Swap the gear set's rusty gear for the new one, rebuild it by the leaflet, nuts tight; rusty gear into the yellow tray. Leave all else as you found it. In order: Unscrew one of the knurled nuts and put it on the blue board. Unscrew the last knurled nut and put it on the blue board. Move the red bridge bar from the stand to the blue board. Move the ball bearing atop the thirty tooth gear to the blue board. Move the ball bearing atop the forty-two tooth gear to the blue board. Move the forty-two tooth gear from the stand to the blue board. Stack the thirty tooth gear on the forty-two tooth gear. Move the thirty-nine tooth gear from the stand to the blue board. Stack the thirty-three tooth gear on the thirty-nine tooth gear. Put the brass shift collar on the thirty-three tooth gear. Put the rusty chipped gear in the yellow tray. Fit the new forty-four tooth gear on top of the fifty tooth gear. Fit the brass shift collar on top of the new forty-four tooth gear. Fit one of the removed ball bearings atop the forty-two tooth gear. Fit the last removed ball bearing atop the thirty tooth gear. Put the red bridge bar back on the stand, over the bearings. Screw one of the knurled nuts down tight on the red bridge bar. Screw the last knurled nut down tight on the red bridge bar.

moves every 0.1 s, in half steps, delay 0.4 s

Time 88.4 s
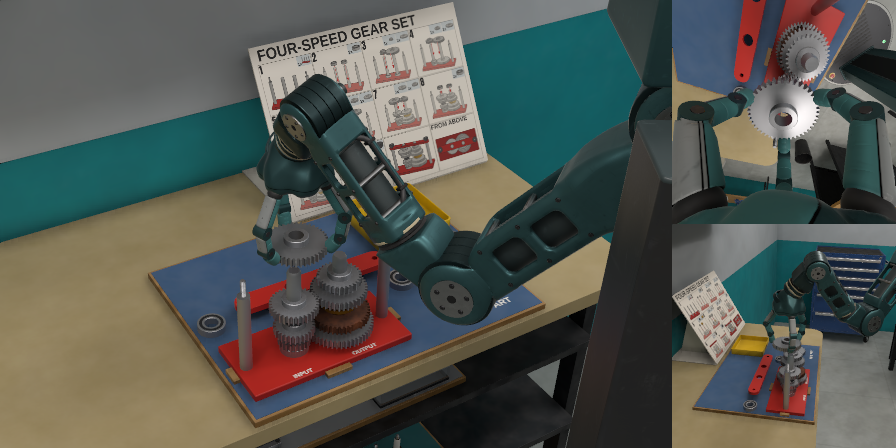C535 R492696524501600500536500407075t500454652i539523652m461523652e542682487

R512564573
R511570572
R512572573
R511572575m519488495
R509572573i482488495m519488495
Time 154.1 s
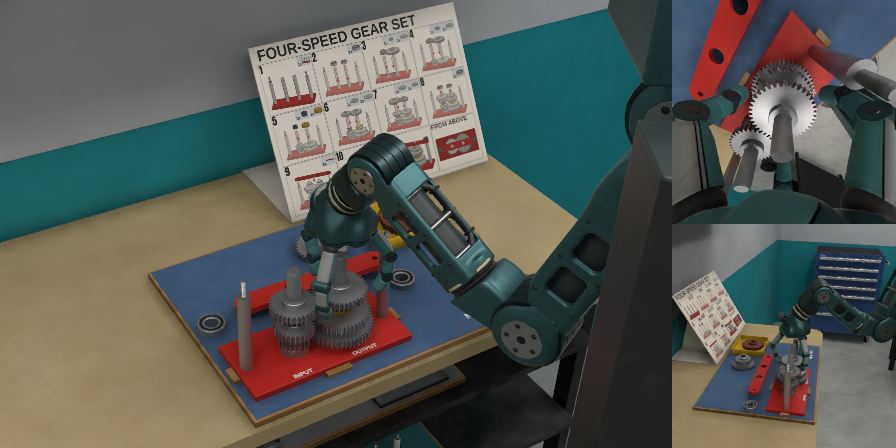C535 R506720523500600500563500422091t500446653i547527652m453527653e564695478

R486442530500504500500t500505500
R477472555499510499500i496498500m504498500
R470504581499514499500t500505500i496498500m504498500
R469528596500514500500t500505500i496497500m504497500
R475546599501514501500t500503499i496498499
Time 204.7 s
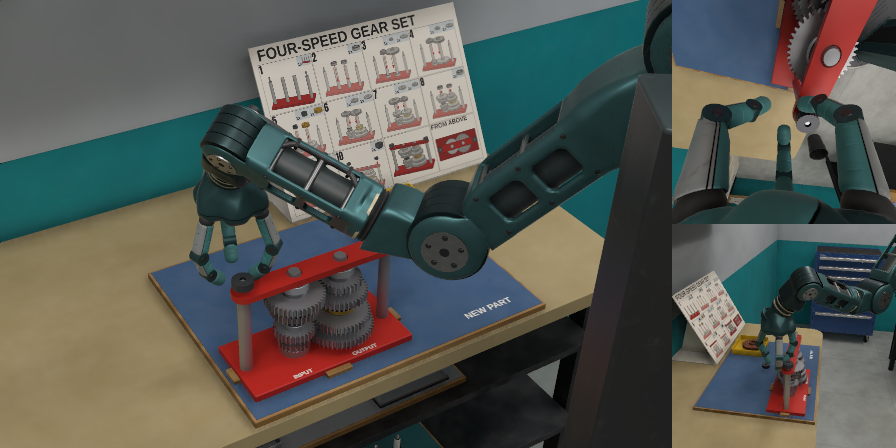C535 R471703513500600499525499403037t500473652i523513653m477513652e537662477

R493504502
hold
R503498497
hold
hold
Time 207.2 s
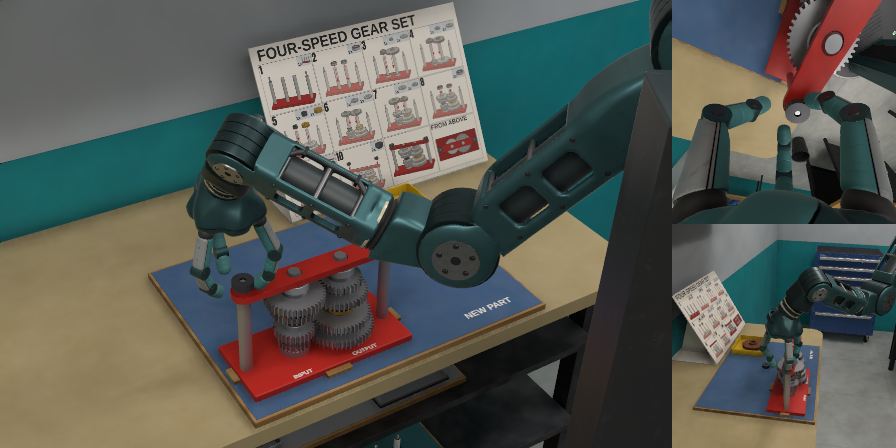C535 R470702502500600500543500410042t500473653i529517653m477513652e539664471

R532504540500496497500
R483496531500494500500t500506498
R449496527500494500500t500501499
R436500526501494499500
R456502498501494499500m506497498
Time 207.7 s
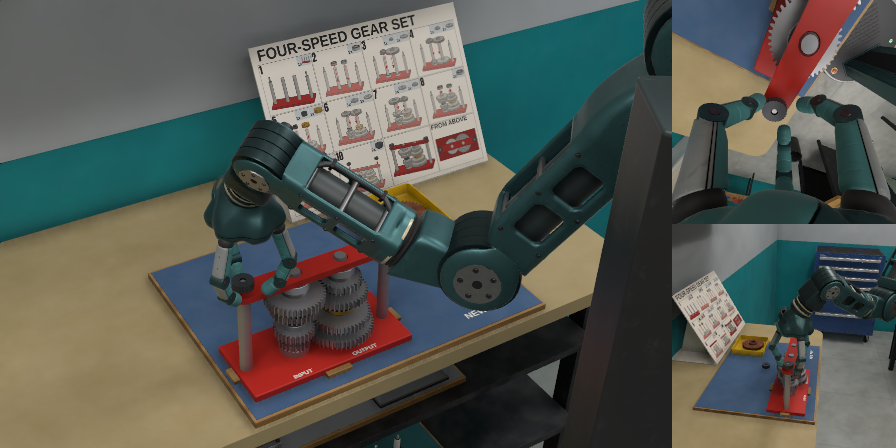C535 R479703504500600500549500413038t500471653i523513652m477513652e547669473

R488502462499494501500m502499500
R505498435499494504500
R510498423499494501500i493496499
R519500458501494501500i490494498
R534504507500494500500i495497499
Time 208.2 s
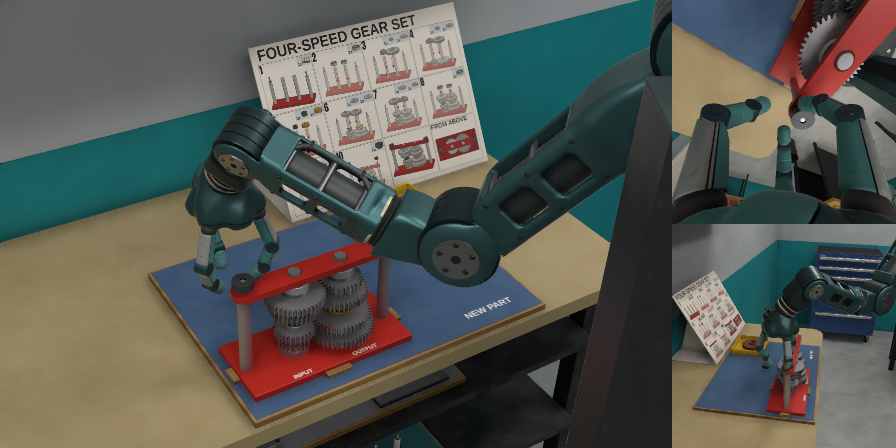C535 R469703508501600501554500416041t500473652i528516653m477514652e540664475

R546504539499494499500i499500500
R553504551499494499500t500501500
R528504544499496499500
R480498528500496500500t500506499i501501500
R444496520501494499500t500501500
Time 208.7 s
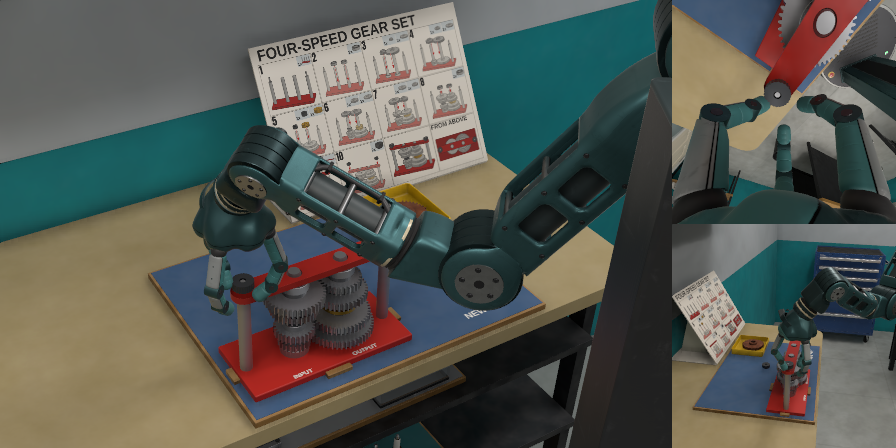C535 R474702499499600500560501420038t500470653i522513652m477513653e547669472

R433498515501494499500
R457502491500494500500m506496498
R492502461499494501500m502499499
R515500438499494501500
R522500428499494501500i493496499
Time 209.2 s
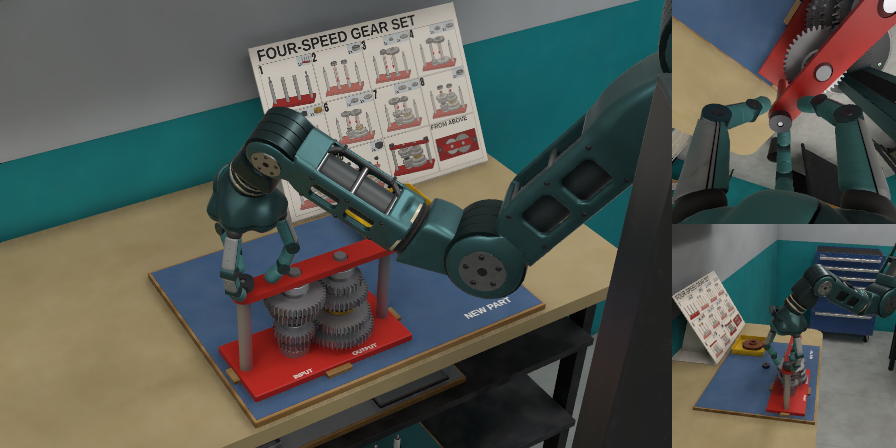C535 R472702508500600500564500423040t500473652i523513652m473516654e541665476

R526500462500494503500i490494498
R533502511500494500500i495497499
R538504545499494499500i499499500
R542504557500494497500i501501500
R518504546499494499500t500505498
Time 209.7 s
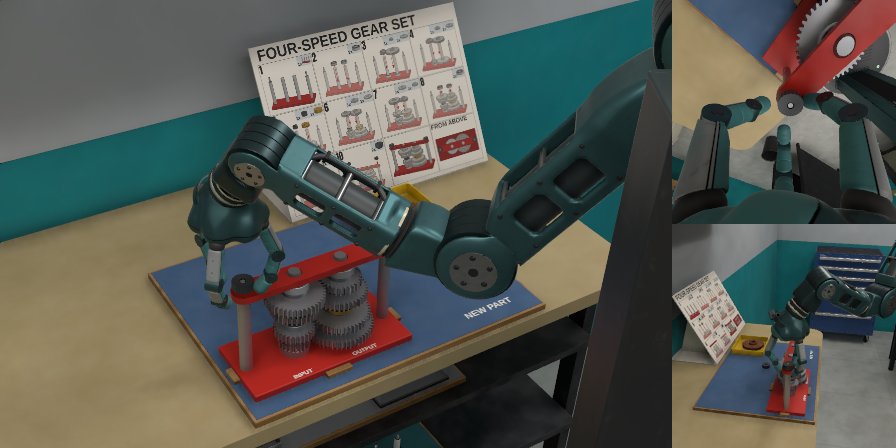C535 R472702498500600500569500427039t500473652i525515653m477513652e545668471

R476498524500494500500t500505499
R444496511t500501500
R434498508
R460502488500496500500m506496498
R498502460500492500500m502499500
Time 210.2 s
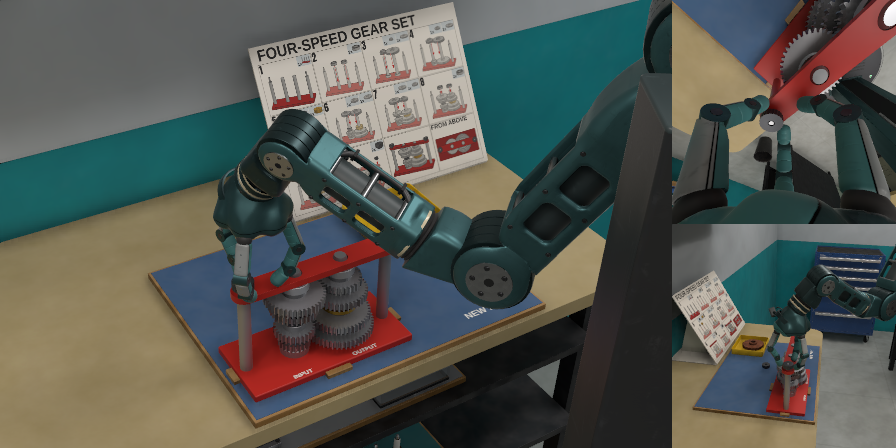C535 R478703507500600499573499432040t500472652i523513652m474515653e547668476

R521500438499498501500
R529500429497506503500i494497499
R529498465500500503500i490494498
R529502513501492499500
R507506536499486499500i499499500
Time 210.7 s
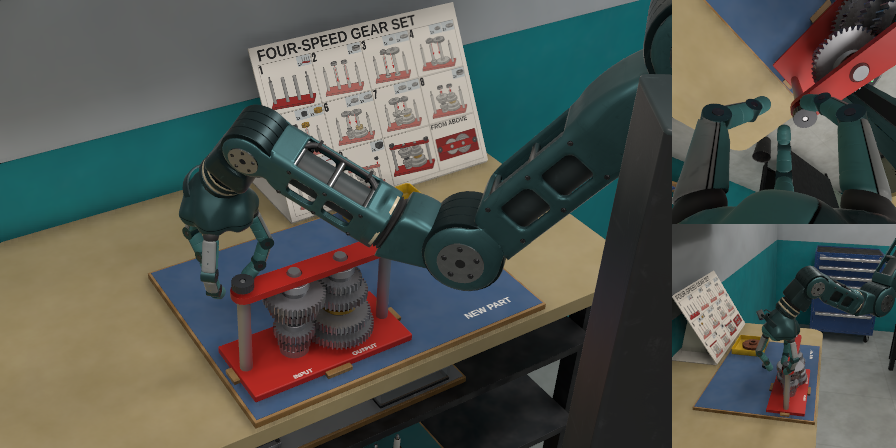C535 R469703505501600501576500435043t500473652i531518654m477513652e544667474

R491508540499484499500
R494504527
Rt500503500m503498500
R500500497t500505500m505497500
Rt500505500
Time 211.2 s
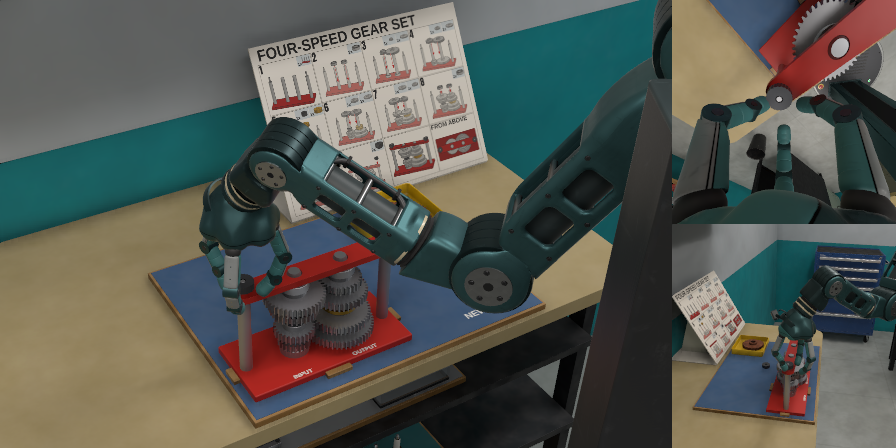C535 R474703501500600500580500440037t500473653i522513652m477514653e547669474

Rt500505500m505497500
Rt500505500m504498500
R501500501t500510496i486492494m512493494
Rt500520489i472484484m526485483
Rt500527483i464479475m533481474
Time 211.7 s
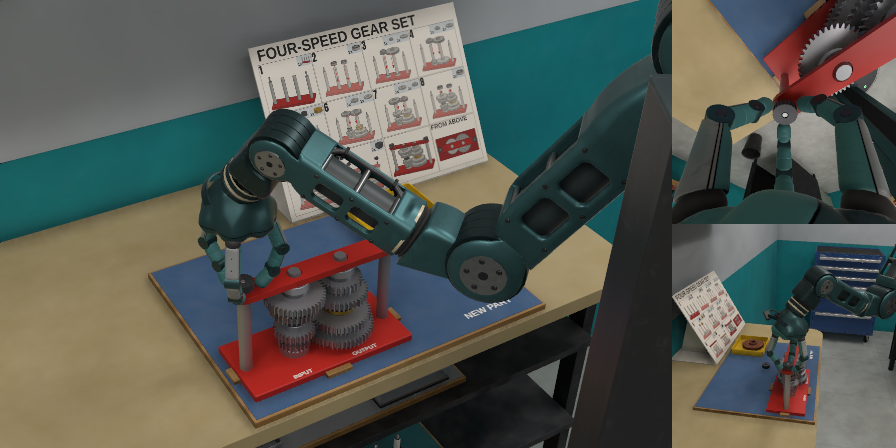C535 R473703503500600500581500442031t500477653i523513653m481511653e547668475

R500498500i466480476m531482475
R501498501500524500500t500527483i464479473m532481473
R501498501500564500500
R503498500500594500500
R504498498500604500500t500527483i463478472
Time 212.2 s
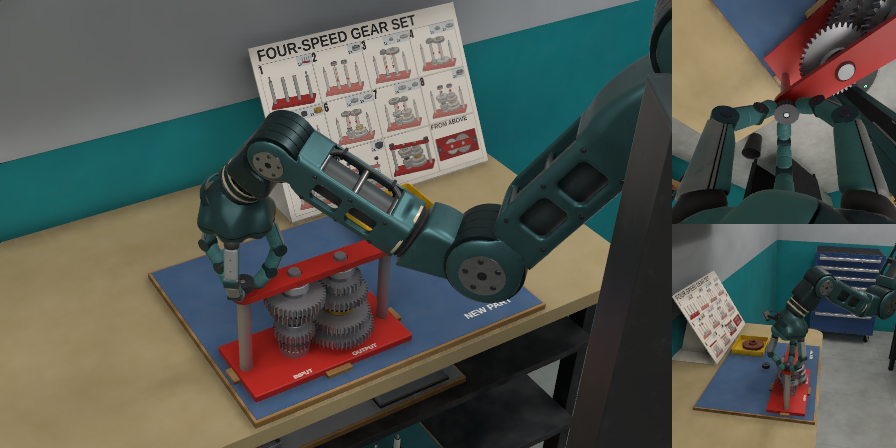C535 R473704504500600500581500442022t500482651i521512652m486508651e547668475

R506498497500606500500i462478471m532481472
R505498494500606500500t500527482i461477470
R507498493501584499500
R504498490501544499500t500528481i460477468m534480470
R504498493t500532479i460476466m534480470
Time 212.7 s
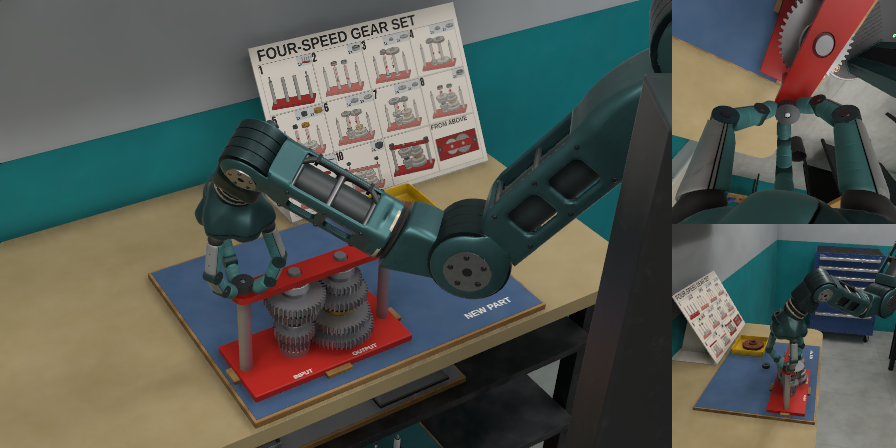C535 R473704505500600500527500404021t500483651i521512652m487508650e539663473

Rt500533478i459476465m533481470
Ri459475465m533481470
Rt500518491i476486486m519489487
R505498494499504501500t500499500i499500500m501500500
R507498495i501500500m499500500
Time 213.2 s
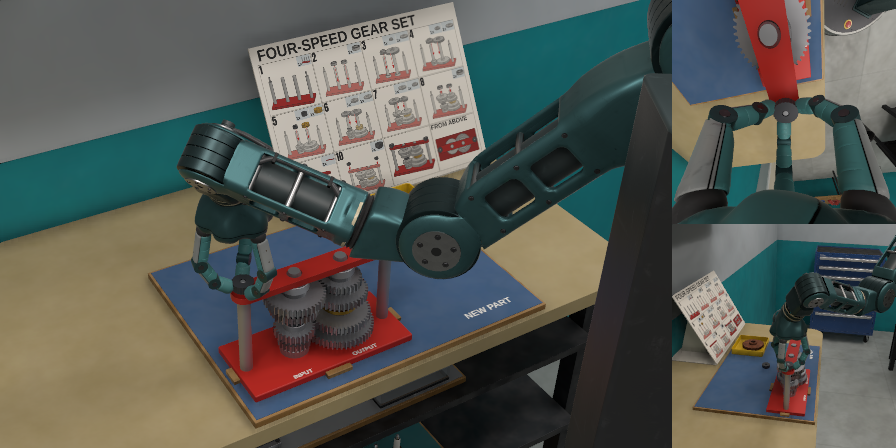C535 R472704504500600501481501402020t500481651i520512651m489507650e533659473

Rt500499500i501501500m499501500
R506500497499480499500t500500499i502501500m499501499
R504500498499438499500t500499499i502501500m499501499
R503500497499408499500t500493499i507504500m489506500
R503500497500398500500t500491500i505503500m486508501
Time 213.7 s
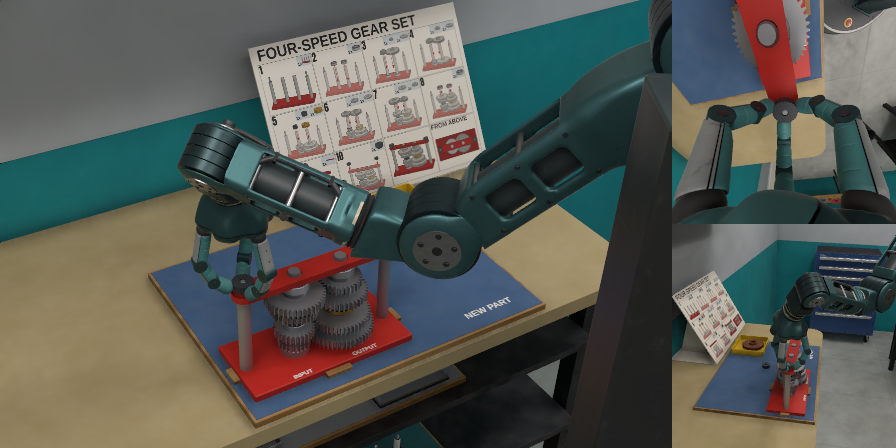C535 R473703504499600500480500402026t500477652i521512652m486508651e533659473

R503500500500396503500t500497501i495497500m495503502
R501500501499396501500t500497502i491495501m497502502
R500500503500420500500t500498501i490494500m498501501
R499500501501460501500t500507498i492496497m509495497
Rt500524489i475486483m528484484
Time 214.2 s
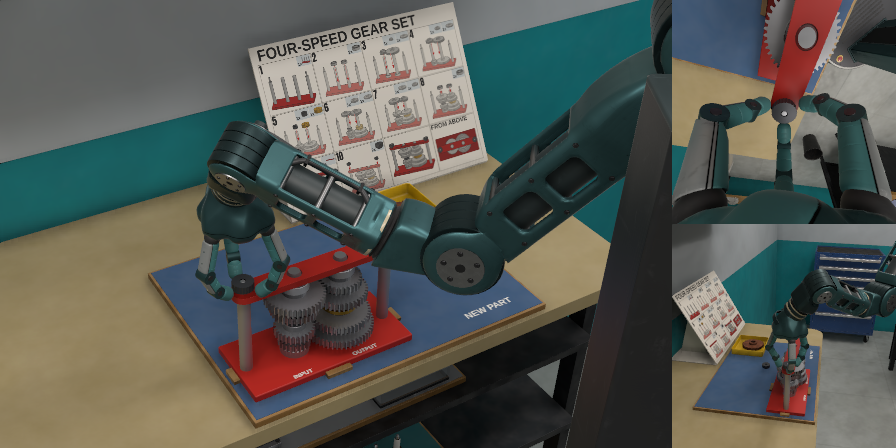C535 R473703504501600500546499411043t500470651i527515652m476514651e543667473

Rt500537480i462478467m541476469
R496498499499500501500t500532480i460477462m536479468
Rt500530481m534480470
R494496500499516501500m533481471
R494496500499542501500
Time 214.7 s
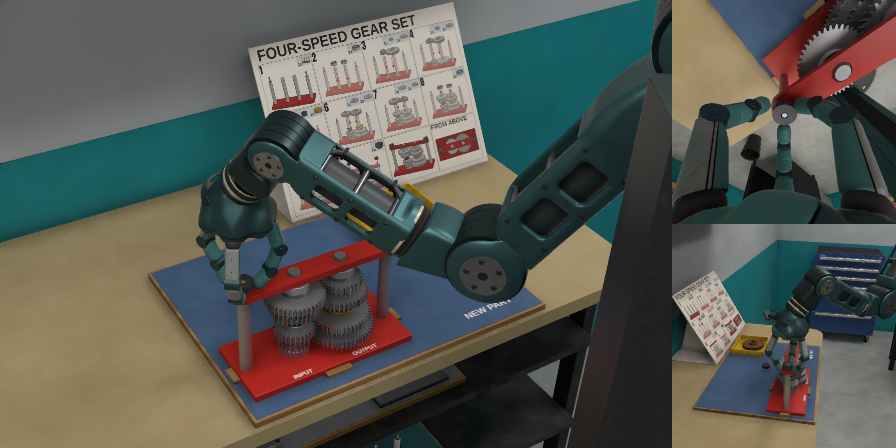C535 R474704504501600500581500442023t500478649i518510651m485509648e547669475

R496496499500560500500
R496496499500568500500
R496496499501570501500
R497496500501572501500
R496496499500556500500i461477464m535480469
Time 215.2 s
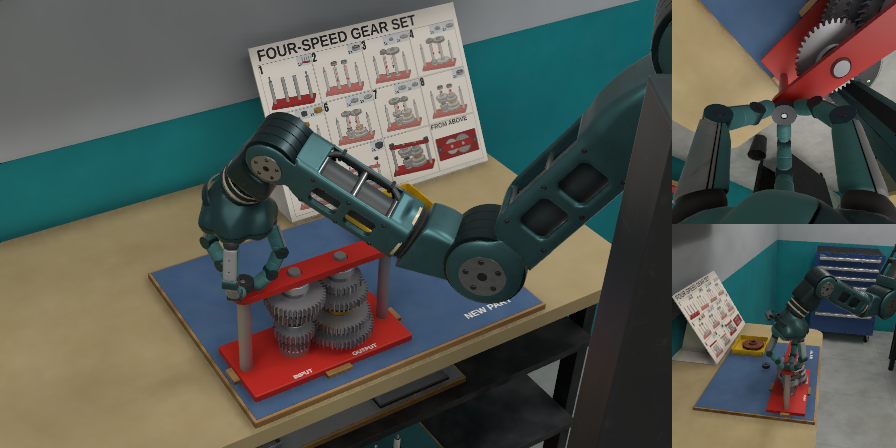C535 R474704504500600500570499429022t500479649i518510651m486508648e545668474

R497498500500530500500m532482471
R501496501m531483473
hold
hold
Rt500516492i477486485m517491489
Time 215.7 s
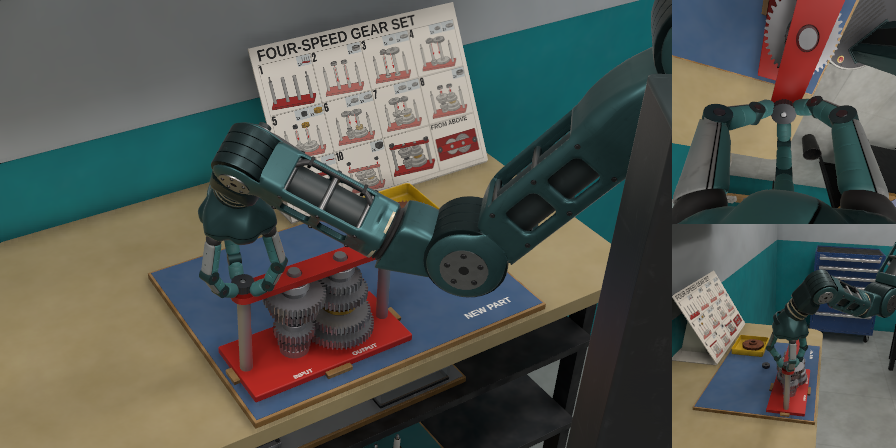C535 R473704504500600500525500403021t500479649i518510650m488507647e539664473

Rt500499500i499500500m501500500
R501498501500502500500i501500500m499500500
R503496503t500499500m499501500
R503482503t500499500i501500500m499501500
R505470507500502500500t500501500i499499500m501499499
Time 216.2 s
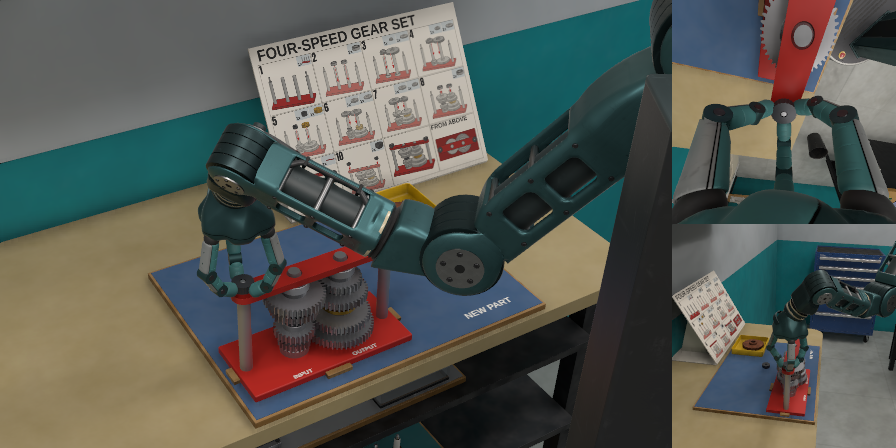C535 R473704504500600500524500403021t500478649i518511651m488507648e539664473

R517470523t500498500i501501500m500500499
R532480542500502500500t500497501i504502500m494503501
R546494563t500496502i505503501m491505503
R553506578t500496502i505503501m491505504
R558512585m493504503
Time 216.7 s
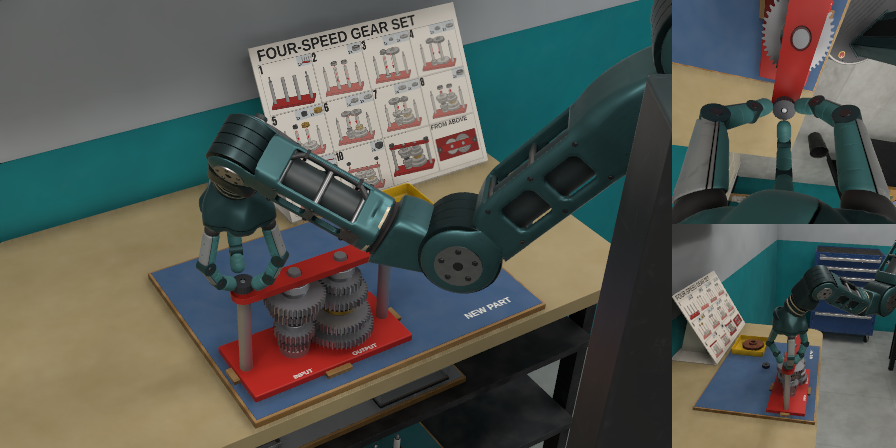C535 R474699505500600500522500403025t500476650i520512651m486508648e539664474

R559516583500502500500t500498501
R556524581
R553536578
R549552571t500499500m499501500
R546566563501502499500
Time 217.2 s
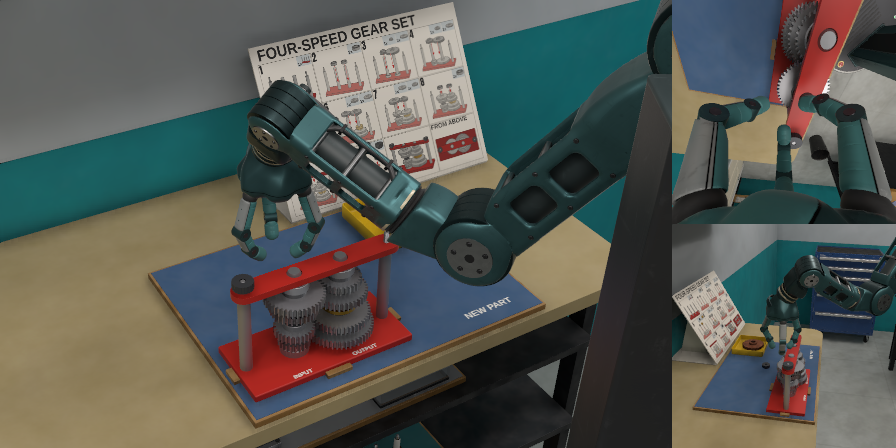C535 R487699524500600500522500402041t500471652i525515652m476514652e547667482

R541574559
R540576558
R540576555
R537572552501502501500
R527554538
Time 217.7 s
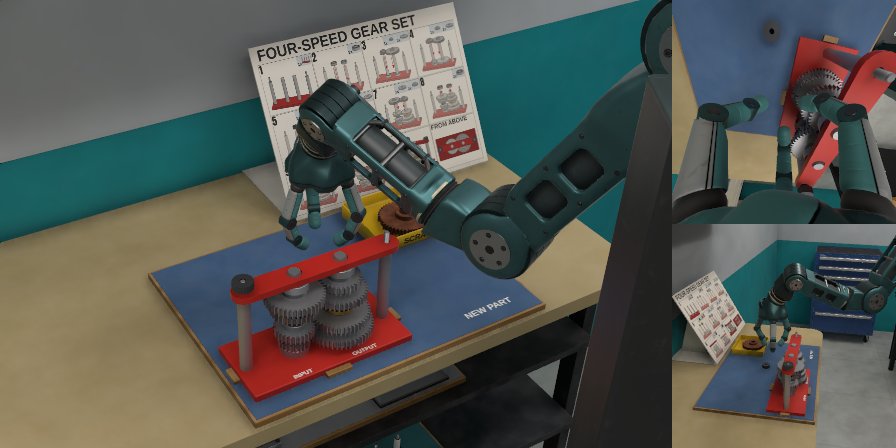C535 R501713543500600499520499402043t500470652i526515652m474515652e556669488

R518534525
R508518512
R503508506
hold
hold
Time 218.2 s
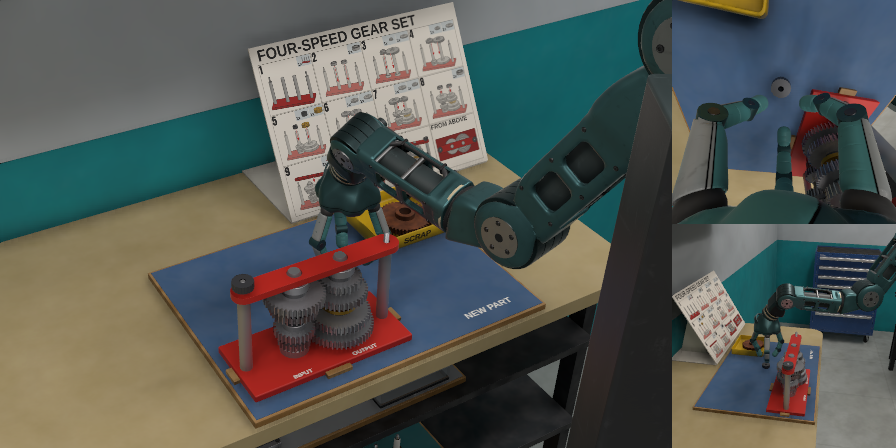C535 R510730556500600499519499402043t500470652i526515652m474515652e559669492

hold
hold
hold
R501498501
R503498503
R503498503
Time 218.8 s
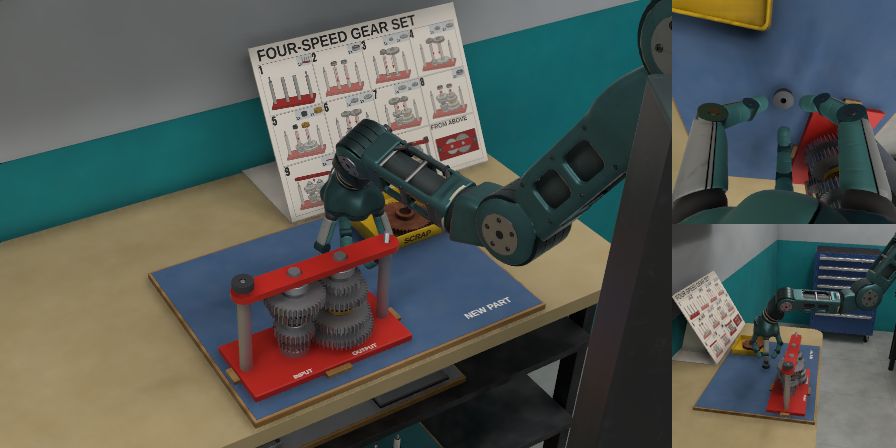C535 R510732557500600500519500402043t500470652i526515652m474515652e559669492

hold
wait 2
R500512500
R501524501
R501532501
R501536501t500502500i498499500m502499500
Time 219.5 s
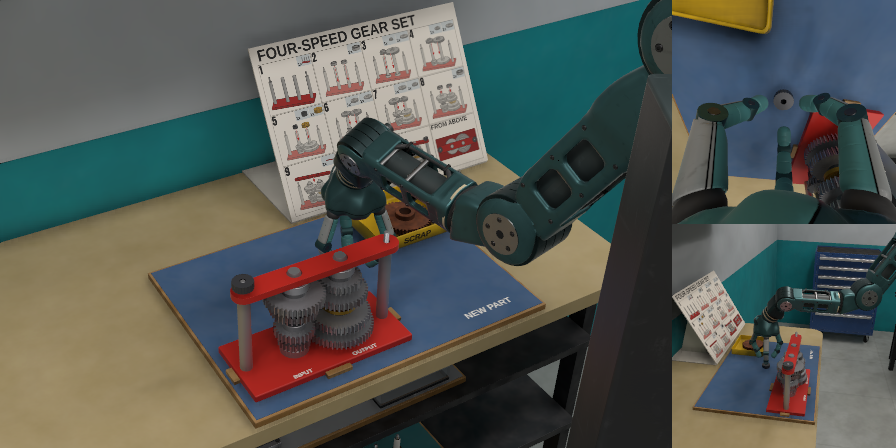C535 R511732558500600500519500402043t500470652i526515652m474515652e559669493

R501530501t500508500i493496500m506496500
R500518500t500504500i498499500m502499500
R500508500t500505499i494496498m506496498
Rt500501500i499499500m501499500
R500500500t500504501i497498501m503498501
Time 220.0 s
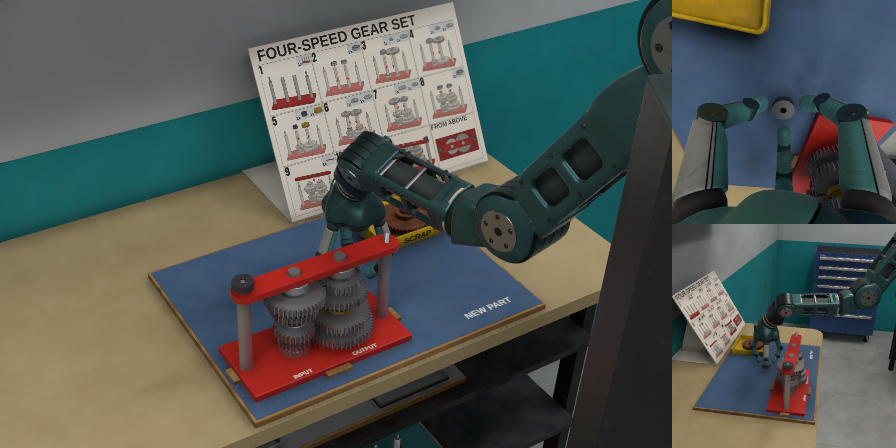C535 R511739558500600500519500402042t500471652i525514652m475515652e559668494

hold
Rt500504500i497498500m503498500
Rt500505498i495497498m505497498
Rt500510495i488493494m512493494
Rt500516492i481489489m519489489
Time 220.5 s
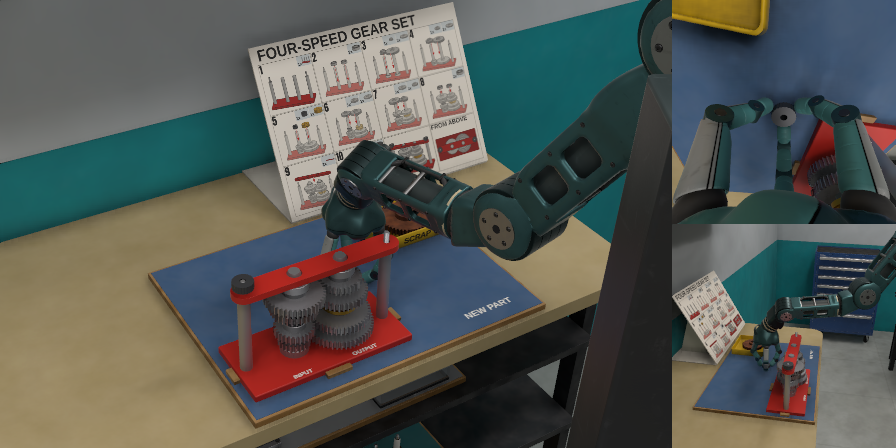C535 R511740558500600500519500402030t500477653i520511652m480512652e558668494

R500496500500498500500i480489489m520489489
R501478496t500515493
R504456490500496500500i482490490
R510430477500490500500
R517412464500486500500t500513494i484491491m517490491
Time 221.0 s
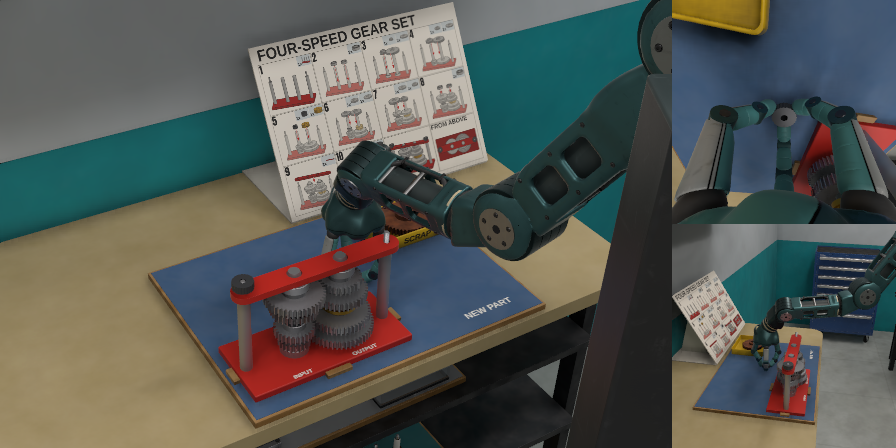C535 R511740558500600500520500402023t500480652i517510651m482510652e559668494

R519402458500484500500t500515493i482490490m519489489
R519400455499482499500
R519402455499482499500
R520404454499482499500
R523410448499480499500
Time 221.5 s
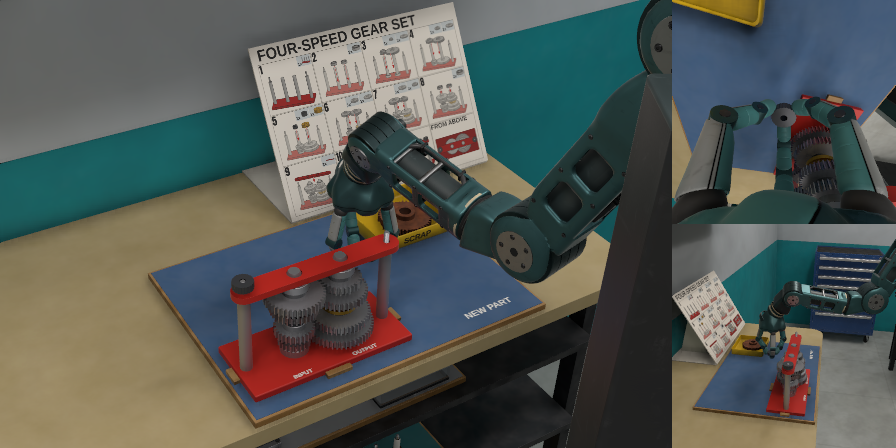C535 R514721551499600501529501404023t500480652i517510651m482510652e565673486

R523418445499478499500
R520440454497480497500
R513462468496486499500
R506480484497492500500
R501490496
